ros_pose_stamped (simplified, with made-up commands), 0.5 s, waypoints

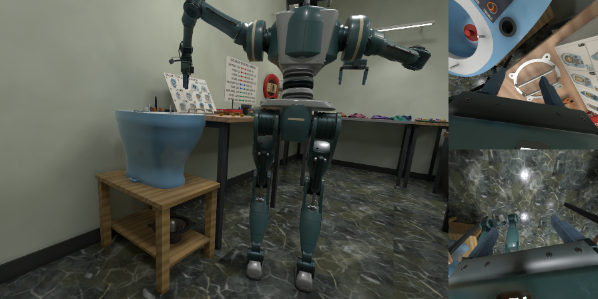R 346 -297 1024, -1 0 -100, 0 -100 0, 110. L 153 629 960, -1 0 -100, 95 30 -1, 71. Base. Camera -1113 36 846, 95 25 -18, 27 -96 5
right_pose: {position: {x: 0.3464, y: -0.2975, z: 1.0236}, orientation: {x: 1.000, y: -0.002, z: -0.004, w: 0.001}}
right_gripper: {position: 0.1100}
left_pose: {position: {x: 0.1531, y: 0.6292, z: 0.9603}, orientation: {x: -0.592, y: -0.806, z: 0.001, w: 0.004}}
left_gripper: {position: 0.0706}
base: {forward: 0.0000, left: 0.0000, turn_left: 0.000}

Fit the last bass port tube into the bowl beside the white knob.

right_pose: {position: {x: 0.3466, y: -0.2975, z: 1.0234}, orientation: {x: 1.000, y: -0.001, z: -0.004, w: 0.000}}
left_pose: {position: {x: 0.3217, y: 0.5182, z: 0.9626}, orientation: {x: -0.725, y: -0.689, z: 0.002, w: 0.002}}
base: {forward: 0.0001, left: 0.0000, turn_left: 0.000}
